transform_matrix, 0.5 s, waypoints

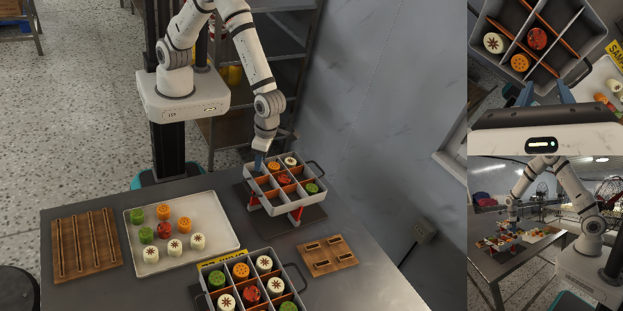R 574 146 166, 0 1 -100, 76 -66 -1, 46. Base. Camera 1299 -291 933, -67 32 -67, 36 93 8
matrix: 0.655 0.755 0.000 0.574 0.755 -0.655 0.010 0.146 0.007 -0.007 -1.000 0.166; gripper: 0.046
base: 0.000 0.000 0.000

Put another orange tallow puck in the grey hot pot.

matrix: 0.646 0.763 0.002 0.622 0.763 -0.646 0.001 -0.050 0.002 0.001 -1.000 0.153; gripper: 0.058
